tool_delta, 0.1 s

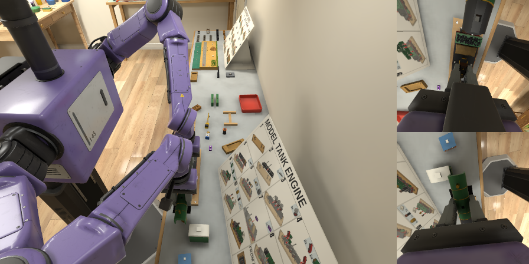R -67 590 335, 0 100 0, -100 0 6, 32. L -59 613 479, 0 100 -1, -100 0 6, 17. Base. Camera 701, -2 69 73, 100 3 0

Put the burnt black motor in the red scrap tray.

R500500499500500500490 L473484467500500498483 B500500500
